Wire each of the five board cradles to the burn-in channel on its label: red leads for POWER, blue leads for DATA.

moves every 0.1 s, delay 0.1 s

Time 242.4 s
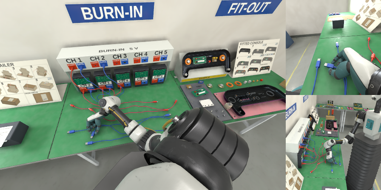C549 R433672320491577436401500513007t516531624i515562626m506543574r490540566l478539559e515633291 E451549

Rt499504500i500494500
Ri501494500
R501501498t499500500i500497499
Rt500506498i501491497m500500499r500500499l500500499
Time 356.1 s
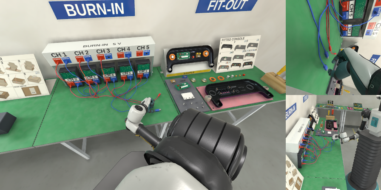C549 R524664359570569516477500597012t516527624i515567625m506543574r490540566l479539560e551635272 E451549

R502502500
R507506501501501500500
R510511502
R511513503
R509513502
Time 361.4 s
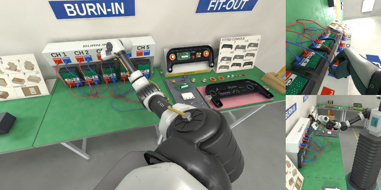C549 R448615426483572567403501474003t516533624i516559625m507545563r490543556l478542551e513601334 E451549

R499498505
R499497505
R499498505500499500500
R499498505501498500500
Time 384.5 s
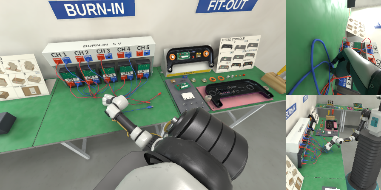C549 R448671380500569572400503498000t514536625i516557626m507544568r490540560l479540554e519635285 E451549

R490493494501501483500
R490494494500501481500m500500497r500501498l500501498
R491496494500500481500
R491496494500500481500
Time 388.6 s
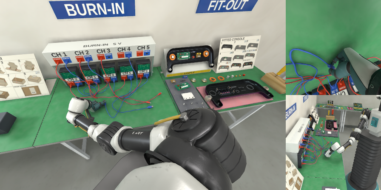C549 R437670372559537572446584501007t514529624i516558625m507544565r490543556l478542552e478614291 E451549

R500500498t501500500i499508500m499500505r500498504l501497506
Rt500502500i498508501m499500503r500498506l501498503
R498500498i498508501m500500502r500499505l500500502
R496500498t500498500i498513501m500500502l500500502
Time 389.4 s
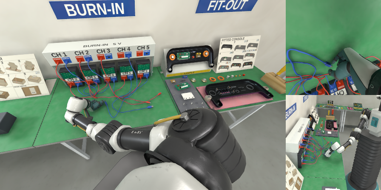C549 R435668372559537572446584501012t515527624i515566624m506543573r490540566l478540559e476612292 E451549

R494493491500500506500i499510501
R498492491500500512500l500499501
R502491492500499515500
R503492495500499513500i500494500
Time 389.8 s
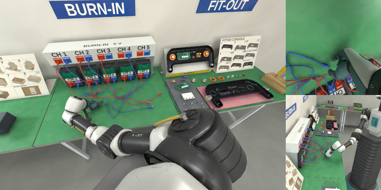C549 R434666369553545572435576500017t515527624i514576625m506543574r490540566l479539560e481617286 E451549

R502495497500500508500i501491500
hold
hold
Ri500498500
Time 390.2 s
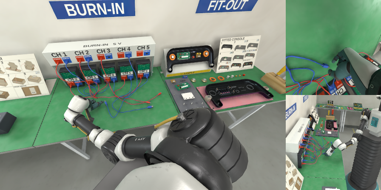C549 R434666368550549572430571500013t515527624i515567625m506543574r490540566l478539560e483620284 E451549

hold
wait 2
R502498499
R505498502 B501503502
R509498505 B501506504
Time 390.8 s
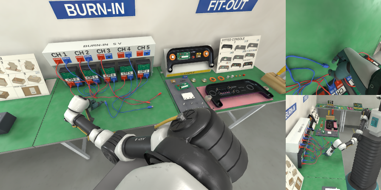C549 R434665369550549572430571500013t515527624i515566626m506543574r490540566l478539560e483620284 E451549

R512498507500501500500 B501508506
R515498508500502500500 B502510507
R519498510501502500500 B503512508
R521499512501502500500 B503513509
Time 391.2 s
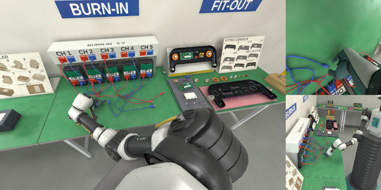C549 R440665373551549571430571501013t515527624i515566626m506543574r490540566l478539560e486622286 E451549

R524499513500502499500 B503514510
R525498514500503500500 B503515511
R524498513500503500500 B503515511
R523498512 B503515510
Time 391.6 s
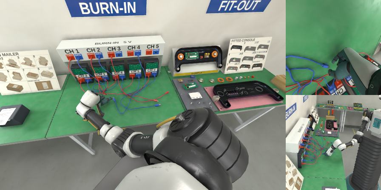C549 R450666378554549569430572504013t515527624i515566626m506543574r490540566l478539560e492624289 E451549

R522497511500502500500 B503514509
R520498510500502500500 B502512508
R517499508 B502509507
R514499506500501500500 B501507506
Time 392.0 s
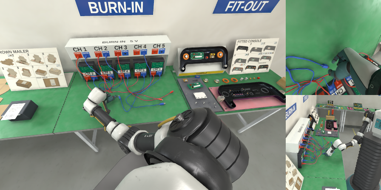C549 R458665383555549568430572505013t515527624i515566626m506543574r490540566l478539560e497626292 E451549

R509498504 B501505504
R504498502
hold
R500498499
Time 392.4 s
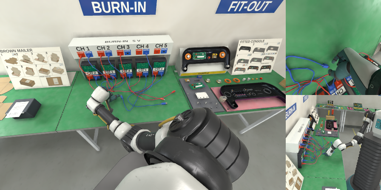C549 R460666384555549568430572505013t515527624i515566626m506543574r490540566l478539560e499627293 E451549

hold
R500498498
hold
hold
R501493496500503501500
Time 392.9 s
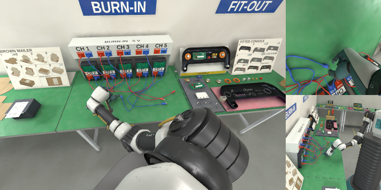C549 R460665384555549568430572505013t515527624i515566626m506543574r490540566l478539560e499627293 E451549

R501488494501506503500
R501487494502512507500
R501490495502517510500
R501491497503521512500
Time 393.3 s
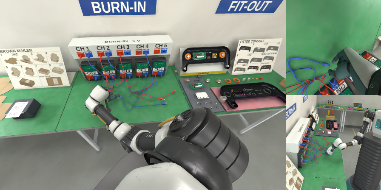C549 R461662382560553560426565517013t515527624i515566626m506543574r490540566l478539560e498627292 E451549

R501491498504523514500
R501491498504524514500
R502491497504524515500
R502492498504524514500
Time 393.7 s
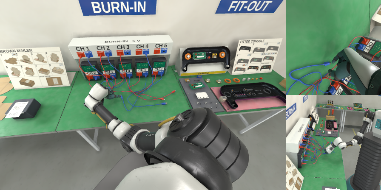C549 R461660381566563542425549544013t515527624i515566626m506543574r490540566l478539560e498626293 E451549

R503493498504524514500
R503492498505523515500
R503492497506523515500
R504493497506523515500
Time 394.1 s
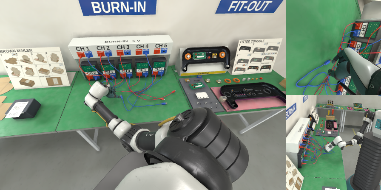C549 R462658379563574525435531569013t515527624i515566626m506543574r490540566l478539560e499627293 E451549

R505493498505523515500
R506494498505523515500
R506495498506523516500
R506496497507522516500
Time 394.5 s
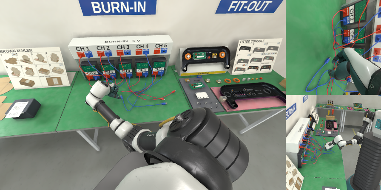C549 R464656379552585513456514589013t515527624i515566626m506543574r490540566l478539560e501628293 E451549

R507496498507522515500
R507496499507522515500
R507498499507522516500
R507499499508522517500
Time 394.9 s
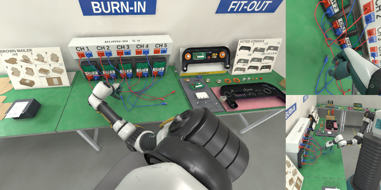C549 R466656378535593508483498599013t515527624i515566626m506543574r490540566l478539560e504629292 E451549

R507500499508522516500
R507501500508522516500
R506502500508522517500
R505503500508521517500
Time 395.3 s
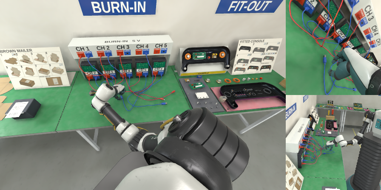C549 R468657379516598511514487598013t515527624i515566626m506543574r490540566l478539560e507631290 E451549

R505503500509521517500
R504502500509521517500
R504503500509520517500
R504503500509520517500
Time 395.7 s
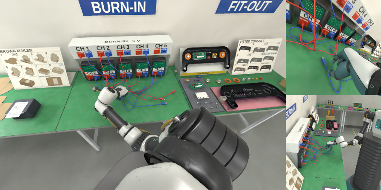C549 R469659380497598520545483588013t515527624i515566626m506543574r490540566l478539560e510632288 E451549

R504505500510520517500
R503505500510520518500
R502505500510520518500
R502506500510520518500
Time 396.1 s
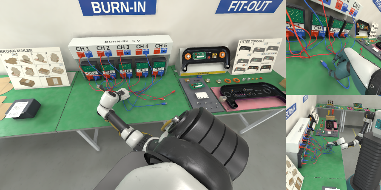C549 R470661381482592536570487570013t515527624i515566626m506543574r490540566l478539560e512634285 E451549

R501506500511519517500
R501505500510517516500
R501505501509514515500
R501505502506510511500
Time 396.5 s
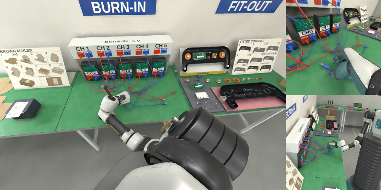C549 R470664382473581553586496550013t515527624i515566626m506543574r490540566l478539560e512634283 E451549

R500506502504507507500
R500503501502504503500
hold
hold
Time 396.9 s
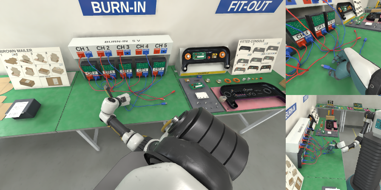C549 R470666383472577557590500544013t515527624i515566626m506543574r490540566l478539560e512634283 E451549

hold
R498503503
R496508507
R495511509
R496512507t500504500i500494500
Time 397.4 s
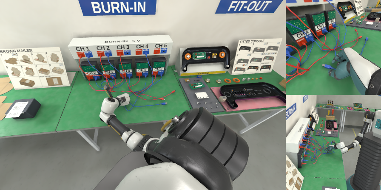C549 R469669385472577557590500544013t515527624i515566626m506543574r490540566l478539560e511633286 E451549

R497510505
R499506502t500504500i500494500
R500502500t500504500i501494500
Rt500504500i501494500
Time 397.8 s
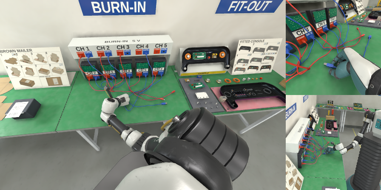C549 R468672387472577558590500544005t515531624i516559626m506543574r490540566l478539560e510633287 E451549

Rt500505500i501494500
R500501499500500500500t499501500i500497500
Rt500507498i501492497m500500499l500500499
Rt501514495i503486494m500500497r500500497l501500497
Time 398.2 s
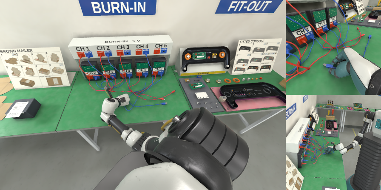C549 R468672387471576558590500544002t516532625i516555626m506543574r490540566l478539560e510633288 E451549

Rt501519493i503483492
R501497497m500500497r500500497l501501497
R501489493t501518494m500500497r500500497l501501497
R499477491500500501500t501515496i503486495m500500497
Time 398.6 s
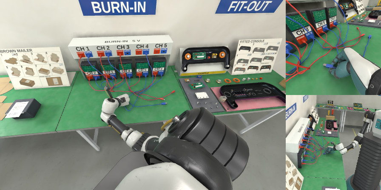C549 R468671386471577557590500544001t515533624i516555625m506544570r490540562l479540556e511633286 E451549

R495464491500500503500t501510497i502491497m500500497r500500497l500500498
R491456497498501508500t501508498i501492498m500500497l500500498
R486452507496503514500m500500497r500501497
R483454516494504519500i501491497m500500497l500501498
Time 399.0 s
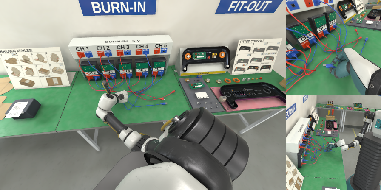C549 R464655385464575556590511543001t515534624i516556626m507544566r490540559l479540553e508632287 E451549

R482458521494504522500m500501498
R483462522493504523500
R486464522493504524500m500501499r499502499l500501500
R490466522493504524500
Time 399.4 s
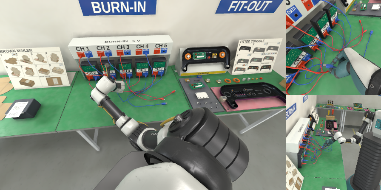C549 R457640394445566552584542535002t515533624i516556626m507545564r490541557l478541552e506627299 E451549

R494469522493504524500
R499470522493504524500
R504471521493504524500t501509498i501490497
R510471519493504524500t502511497i502489496l500500499
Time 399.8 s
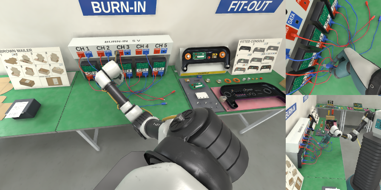C549 R455628403429550550567570525002t515533624i516556626m507545564r490542557l478542552e512622312 E451549

R515473517493504525500t502509497i502490496m500500499r500501499
R521474516493503525500t502511497i502489496
R526475516493503524500t502512496i502487495
R529477518493503523500t502514495i502485494
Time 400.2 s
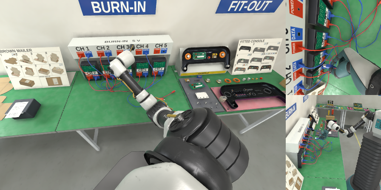C549 R462618410419529550541590515002t515534624i517556626m507545563r490543556l478542551e532617323 E451549

R531481521493503524500t502516495i502484493
R532487526493503524500t503517494i503482492
R532492531493504523500i503482493
R528498536494503518500
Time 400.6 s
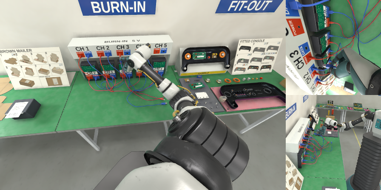C549 R474612421415507553511599504001t515534624i518555626m507545563r490543556l478542551e555604330 E451549

R521505540496502512500
R512509537499501506500
R503512528t503515495i503484493
R500509516t503516495i504482493
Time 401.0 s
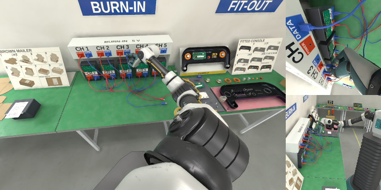C549 R480615435416499554499600500001t515534624i516555626m507545563r490543556l478542551e551600334 E451549

R499504505
Rt501514496i500484494
R500498498t501509498i494491496
Rt502507498i495492496
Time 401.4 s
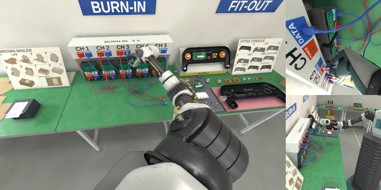C549 R480616437416500554500600500001t513534624i518555626m507545563r490543556l478542551e549601334 E451549

Ri500491497
Rm500500501
Rt501508498
R500498498499500500500
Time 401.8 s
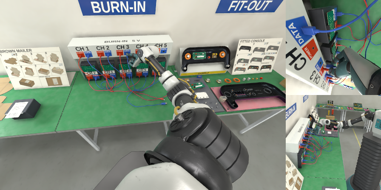C549 R480616437416500554500600500002t513534624i516556626m507545563r490543556l478542551e548601334 E451549

R500498499494501501500
R499497501489503503500
R499497502486504504500
R499498503486503503500
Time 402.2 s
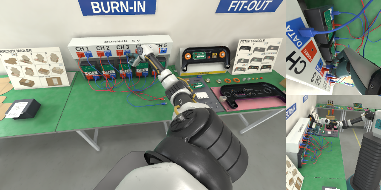C549 R479616438418504557497599488002t513533624i516555626m507545564r490543556l478542551e545599336 E451549

R500498504490502502500t500508498r500500501l501500501
R499498505
R499498505t503509498i501490497
R499497505
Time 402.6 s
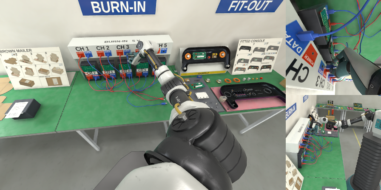C549 R479617441419507558494598479002t512533624i516555626m507545564r490543557l478542552e540596339 E451549

R500496506498500500500
R500496506496500499500
Rt504511497i502487495r500500499
Rt505512497i502485495l500500499
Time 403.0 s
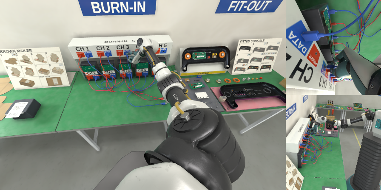C549 R479616443418510557495597476001t510535624i516556626m507545564r490543557l478542552e535593342 E451549

R498498502500501500500t506514496i503484494m500500499
Rt506515495i503482493
Rt507517495i504480492
R498497501t508521492i505475489
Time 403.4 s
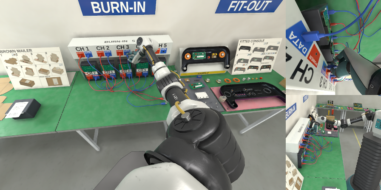C549 R479617443419511557495597475000t509536623i516556626m507545563r490543556l478542551e535593342 E451549

R498498500502500500500t508522492i505474488
R499498500501500500500
R499497502497500500500
R498495503496501500500
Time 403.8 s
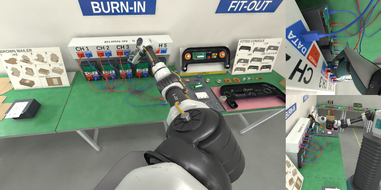C549 R479617443418511557495597474000t509536623i516555626m507545563r490543556l478542551e535593341 E451549

R497495504499501500500
hold
hold
hold
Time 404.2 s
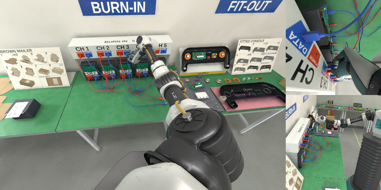C549 R479617443419512557496596473000t508537623i516555626m507545563r490543556l478542551e533592343 E451549

R499498501503501501500
R499499499504501501500
R499498502501500500500
R498496504497500500500
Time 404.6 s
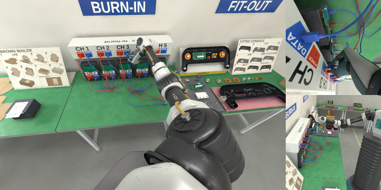C549 R479617443419511557495597475000t508537623i516555626m507545563r490543556l478542551e535593341 E451549

R497495505
R497495505501501500500
hold
hold
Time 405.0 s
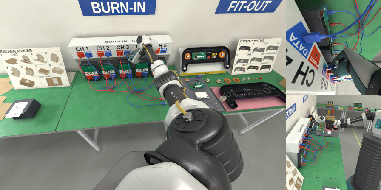C549 R479617444418512557496596473000t507538623i516556626m507545563r490543556l478542551e532591343 E451549

R499497500505501501500
R499498493508501501500t510518494i504476490
R499497489
R499497487t509518494i504477490
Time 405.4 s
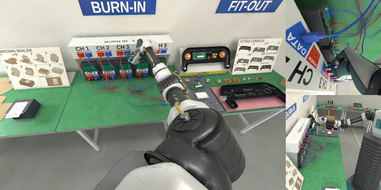C549 R479617441419508558495598479000t508537623i517555626m507545563r490543556l478542551e539596339 E451549

R501497487t508513497i502483494
R502498488t508508498i502488496
R501497492501499501500
Rt507510498
